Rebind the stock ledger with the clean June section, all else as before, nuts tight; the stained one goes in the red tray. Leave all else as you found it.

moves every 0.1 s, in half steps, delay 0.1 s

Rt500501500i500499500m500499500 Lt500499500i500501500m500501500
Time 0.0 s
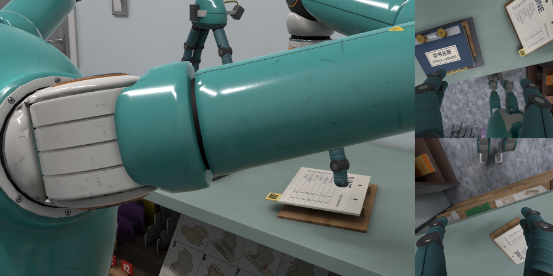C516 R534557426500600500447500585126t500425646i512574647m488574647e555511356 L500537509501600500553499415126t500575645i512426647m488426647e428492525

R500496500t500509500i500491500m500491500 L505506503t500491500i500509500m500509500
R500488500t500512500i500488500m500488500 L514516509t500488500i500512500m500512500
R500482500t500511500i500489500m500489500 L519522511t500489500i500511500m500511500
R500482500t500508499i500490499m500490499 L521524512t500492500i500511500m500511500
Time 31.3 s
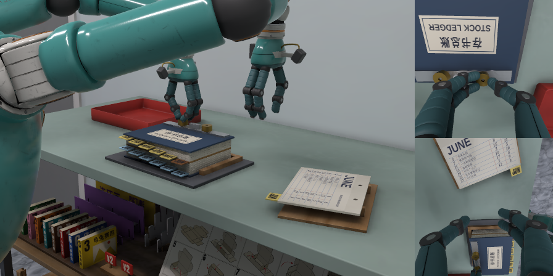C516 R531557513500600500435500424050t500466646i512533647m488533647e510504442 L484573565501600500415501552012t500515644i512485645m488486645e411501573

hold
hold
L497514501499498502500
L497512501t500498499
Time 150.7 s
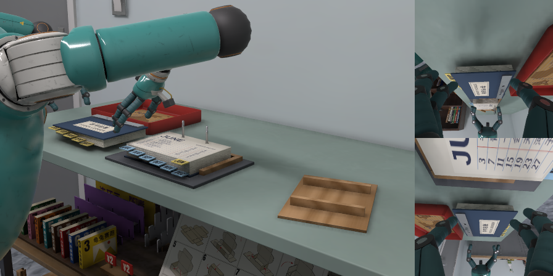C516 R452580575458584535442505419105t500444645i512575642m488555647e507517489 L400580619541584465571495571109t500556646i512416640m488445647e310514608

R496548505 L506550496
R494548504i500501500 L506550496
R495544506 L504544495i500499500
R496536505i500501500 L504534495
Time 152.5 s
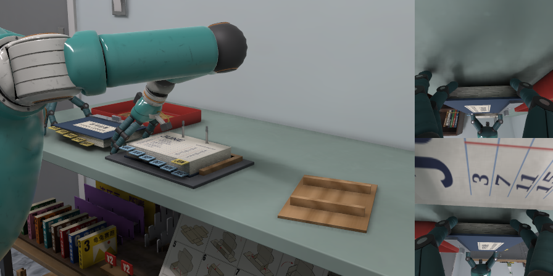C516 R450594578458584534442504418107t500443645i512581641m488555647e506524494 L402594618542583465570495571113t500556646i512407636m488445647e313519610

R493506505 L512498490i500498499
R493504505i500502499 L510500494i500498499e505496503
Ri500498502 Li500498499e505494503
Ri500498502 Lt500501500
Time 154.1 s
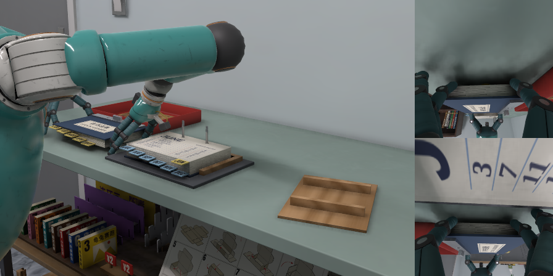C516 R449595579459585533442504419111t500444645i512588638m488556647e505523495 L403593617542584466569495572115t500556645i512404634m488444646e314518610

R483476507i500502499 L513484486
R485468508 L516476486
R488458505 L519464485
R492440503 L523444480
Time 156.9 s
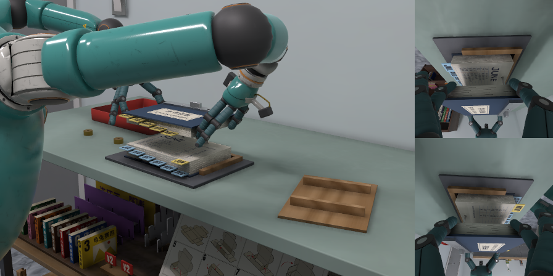C516 R506574529459585535441505420113t500443645i512590637m488556646e510514437 L461573567541584465570495571114t500555646i512404634m488442646e367513613

R480500513504498502500 L511496492499502497500
R479506512 L512500495499504497500
R479510512 L511504492
R481508511502498501500 L512506490
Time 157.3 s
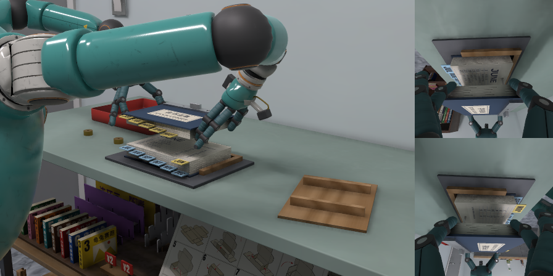C516 R506575529460584536440505420113t500443645i512590637m488556646e510514437 L461574568540585465571495570115t500555646i512404634m488442646e367514613

R481506511 L512506490
R483504512 L512504488
R483502512
hold
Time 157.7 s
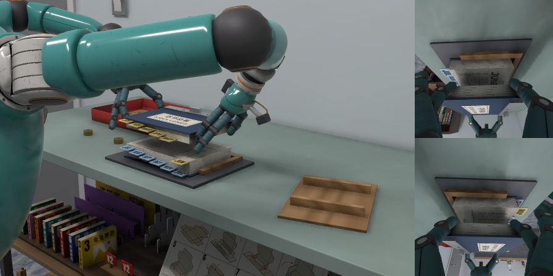C516 R505578529460585535439505421113t500443645i512590637m488556646e510515437 L461577568540585465572495570115t500555646i512404634m488442646e368515613

L511494487
hold
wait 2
R483502512 L512500488
R483508512 L512508488e512502497
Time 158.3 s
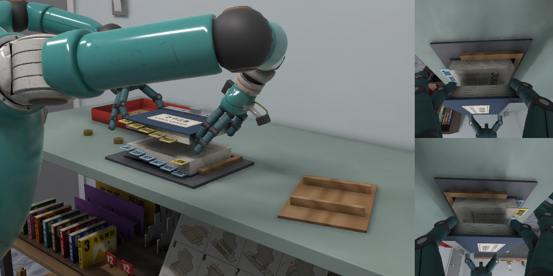C516 R505578529460585536439505421113t500443645i512590637m488556646e510515437 L461577568540585465572495570115t500555646i512404634m488442646e368515613

R483512512e502500510 L512512488e512504497
R483510512 L511510487e510506498
R483502512 Le511500496
R483500512503496504500 L511498487
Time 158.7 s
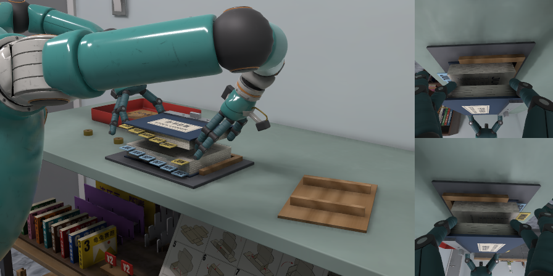C516 R505581529460585535439505421113t500443645i512590637m488556646e511515438 L461580568540585465571495570115t500555646i512404634m488442646e368516613

L512494488
hold
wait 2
R482500509 L512500488
R482508509 L512506488
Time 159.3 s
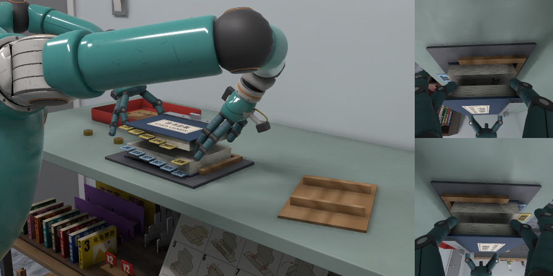C516 R505581529460584536439505421113t500443645i512590637m488556646e511515438 L461580568540585465571495570115t500555646i512404634m488442646e368516613

R483512512 L512510488
R483510512 L512508488
hold
hold
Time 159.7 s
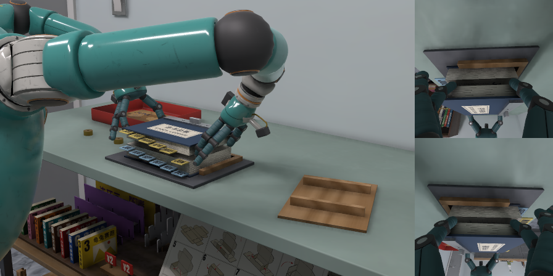C516 R505585529460584536439505421113t500443645i512590637m488556647e511516438 L461584568540585465572495570115t500555646i512404634m488442646e369517613

R483494512
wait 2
R483498512 L512498488
R483502512 L512500488
R483504512 L512502488
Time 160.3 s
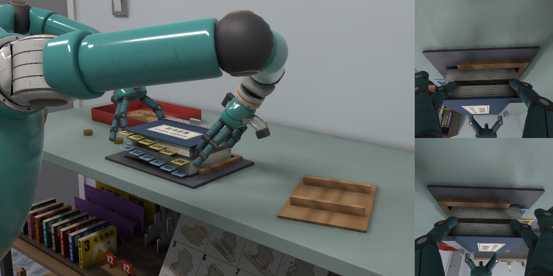C516 R505585529460584536439505421113t500443645i512590637m488556647e511517439 L461584568540585465571495570115t500555646i512404634m488442646e369518613

R483504512 L512500488
L512498488
hold
Ri500501499
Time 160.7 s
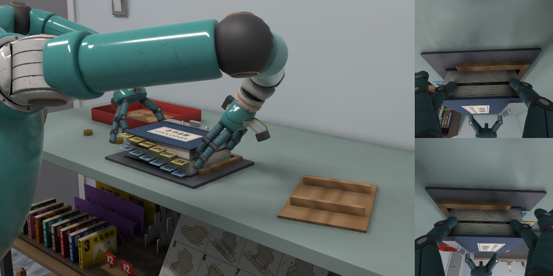C516 R505586529460584536439504421113t500443645i512591637m488556646e511517439 L461585568541584465571495570115t500555645i512404634m488442646e369518613

hold
Ri500501500
hold
R484498510t500497500i500494503m500495500 L510498489t500506500i500499497m500506501
R491498505t500504500i500495501m500487500 L502496496t500498500i500507503m500514501
R499496497i500495502 L494494504m500514501
R508484493i500490506m500487501 L490482511t500497500i500509505m500513501
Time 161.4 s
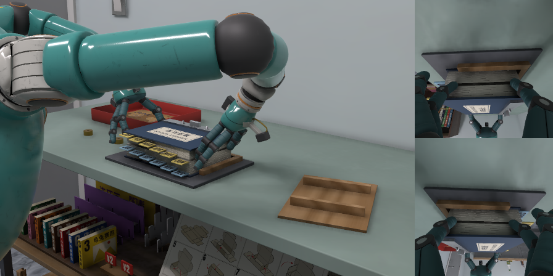C516 R505586528459584536440504420106t500444645i512586639m488549646e511517438 L460585569541584464572495570108t500555646i512409636m488450647e367518614

R512468488i500489507m500487500 L487466514i500509506m500512500
R512450488t500502500i500488506m500488500 L488444512t500499500i500514509m500512500
R508434493t500491501i500488504m500495500 L489428508t500510500i500513508m500505500
R503420499i500490502m500496500 L485420517503500504500t500511500i500514505m500505500
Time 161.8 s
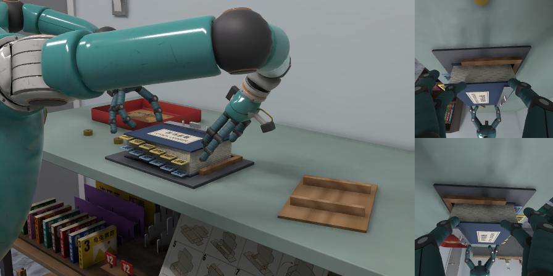C516 R508576527459584536440505420092t500445646i512573646m488535647e510514436 L458574571542584464571494570095t500555646i512422645m488463647e363513614

R494418504i500487501 L473428532505498507500i500515502m500504500
R473434524i500488500m500498500 L455452556510496512500i500512501
R449456546i500489499 L435482575514496518500i500511500
R424480565i500489499e508490546 L423502589515496523500i500511500e447480499
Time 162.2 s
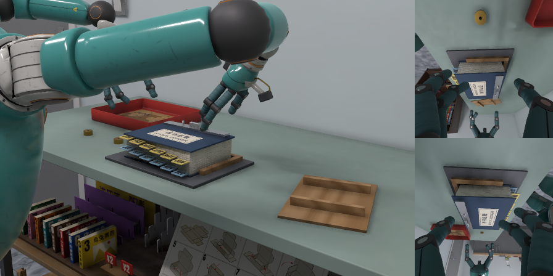C516 R502563531459584536441505420091t500438646i512558647m488534647e510511438 L448564582535589471570495571095t500564646i512438647m488467647e354507614

R409498578i500488500 L420508595517496524500i500510500e452482499
R403506584i500487500 L420508596517496524500i500511500e454486498
R402510586i500487500 L421510597519494525500i500511500
R401508585i500488500 L420510596520494523500i500511500
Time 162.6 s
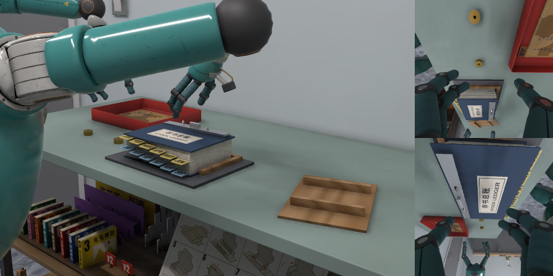C516 R482563549459584535441505420084t500437646i512543646m488534647e512510454 L430566602520597484568498573088t500564646i512451647m488467647e344504613

R401508585501500498500t500510500i500499500m500498500 L420510595518494522500i500511500
R402510586499492493500t500515500i500499500m500496499 L426510588516496521500i500511500
R405518585495482487500t500514499i500495500m500499500e475490628 L435508578515496520500t500488500i500500499m500502499
R414528580492466476500t500516499i500495500m500501500 L451506559513498515500t500483500i500500499m500504499
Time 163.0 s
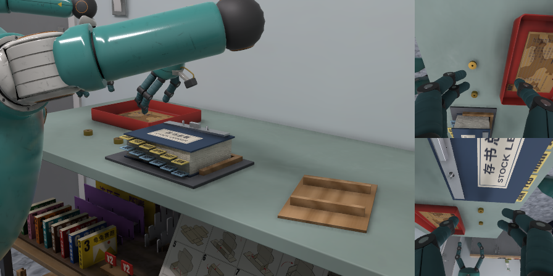C516 R461566567460586531446506416067t500450646i512538646m488531646e509510479 L414568621505600496566500575080t500562646i512462647m488467647e338504613

R423534576491452464500t500513499i500495500 L468504538508498511500i500505500m500499500
R430542570486438455500t500512500 L485502517t500484499i500505500m500498500
R432546567484430450500t500501500i500496500m500498500 Lt500487499i500505500
R438550559483432452500t500502500i500499500m500501500 L500500500502500501500t500488500m500499500
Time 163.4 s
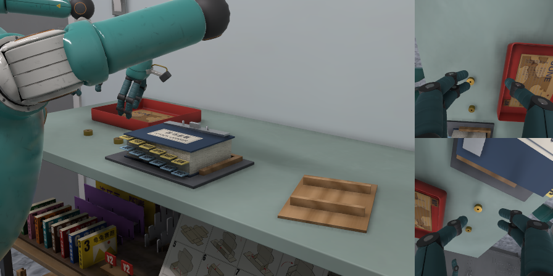C516 R446575581480598509489507401052t500463645i512533646m488532646e492509511 L410568627500600499565501576058t500541645i512465647m488467646e337505613

R448550548487444458500t500502500i500499500m500499500 Lt500499500i500504500m500502500
R467546531493464474500t500507500i500497500m500497500 Lt500497500i500506500m500505500
R487536514497484488500t500501500i500499500m500499500 Lt500499500i500501500m500501500
R498522504t500501500i500501500m500502500 Lt500494500i500502500m500502500
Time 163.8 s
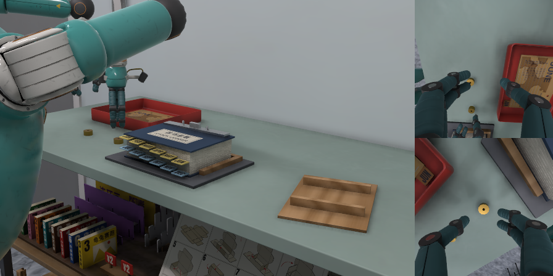C516 R439584588500600499519499402047t500467645i512531646m488531646e475512525 L410568627500600500565500576050t500537645i512470647m488470646e337504613

Rt500499500 Lt500498500i500497500m500497500
Rm500502500
hold
Li500499500
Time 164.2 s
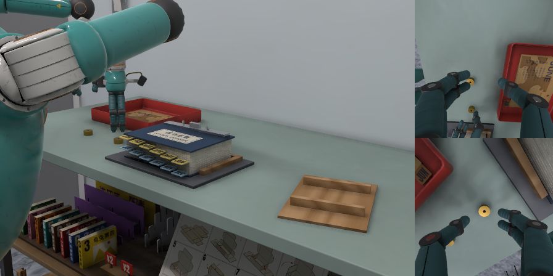C516 R439585588500600500519500402050t500466645i512533646m488533646e475513526 L410568627500600500565500576050t500534645i512467647m488467646e337504613

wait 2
R500510500t500505500i500495500m500495500
R500522500
R502534501t500505500i500495500
R502538501t500505500i500495500m500495500
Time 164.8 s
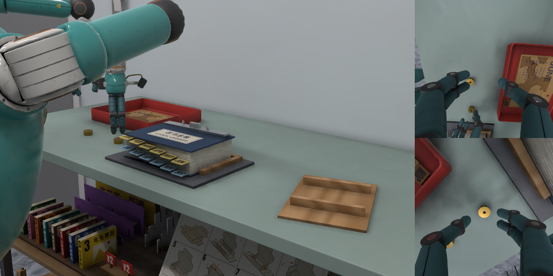C516 R439588588500600500519500402042t500470645i512529646m488529646e475515526 L410568627500600500565500576050t500534645i512467647m488467646e337504613

R500534500t500505500i500495500
R500526500i500498500m500498500
Ri500498500m500498500
R500504500t500503500i500498500m500498500
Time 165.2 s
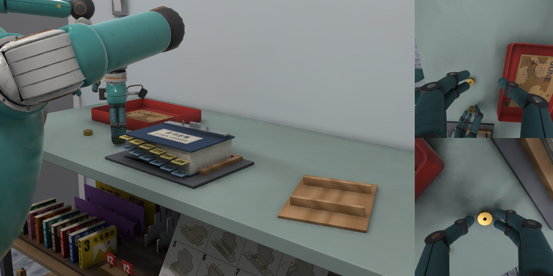C516 R439595589500600500519500402033t500475645i512525646m488525646e475518527 L410568627500600500565500576050t500534645i512467647m488467646e337504613

Rt500499500i500499500m500499500
Rt500499500
Rt500504500i500496500m500497500
Rm500496500
Ri500496500m500496500
Rt500505500i500495500m500496500
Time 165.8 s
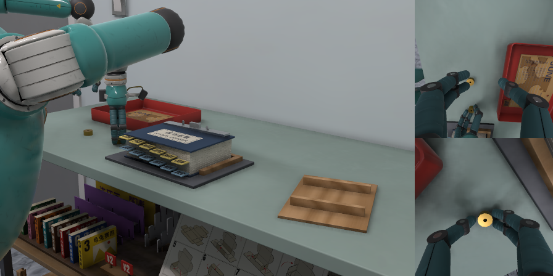C516 R439595589500600500519500402025t500479645i512521646m488521646e475518527 L410568627500600500565500576050t500534645i512467647m488467646e337504613

Rt500505500m500496500
Rt500505500i500495500m500496500
Rt500502500i500499500m500499500
Rt500505498i500496499m500496499
Rt500510496i500493497m500493498
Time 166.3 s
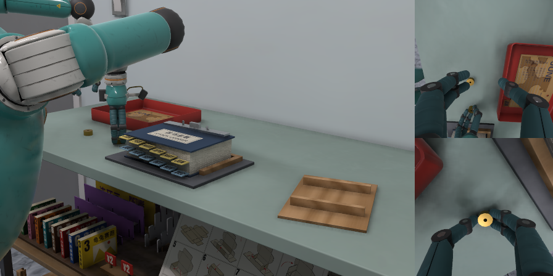C516 R439595589500600500519500402020t500482646i512518647m488519647e475518527 L410568627500600500565500576050t500534645i512467647m488467646e337504613

Rt500511495i500491497m500492497
Rt500511496i500490497m500491497
Ri500491497
Rm500491497
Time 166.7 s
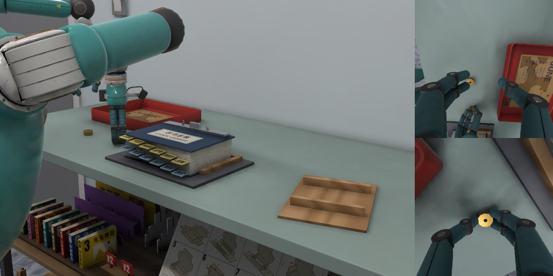C516 R439595589500600500519500402018t500483645i512517647m488519647e475518527 L410568627500600500565500576050t500534645i512467647m488467646e337504613

hold
hold
R500484500
R501464498
R506448496e505464489
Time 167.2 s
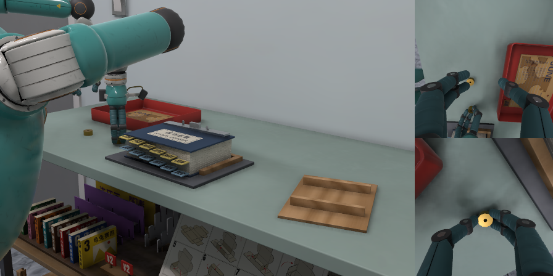C516 R439593589500600500519500402018t500483645i512517646m488518646e476516526 L410568627500600500565500576050t500534645i512467647m488467646e337504613

R513440491
R528432485
R540428477
R553422468499496502500
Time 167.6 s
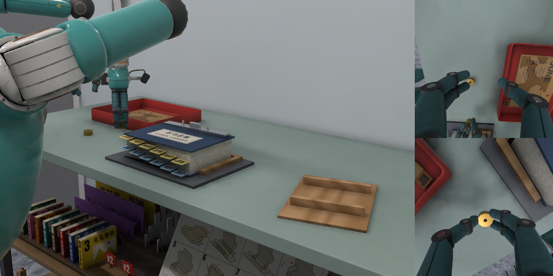C516 R443580586500600500519500402018t500483645i512517646m488518646e480508521 L410568627500600500565500576050t500534645i512467647m488467646e337504613

R560422463499490502500
R557434465500482500500
R551454469500472500500
R544472473498460499500
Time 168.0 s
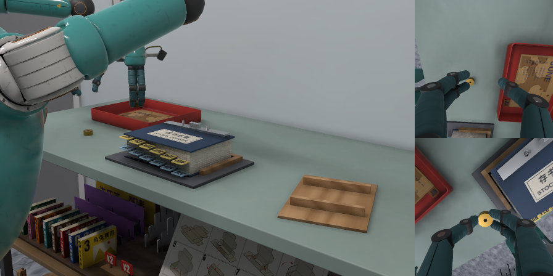C516 R455565579500600500528500404018t500483645i512517646m488518646e489501511 L410568627500600500565500576050t500534645i512467647m488467646e337504613

R544482475498448499500
R546490474500430500500
R552496470499414502500e533506460
R557500465497402501500 Le499492497
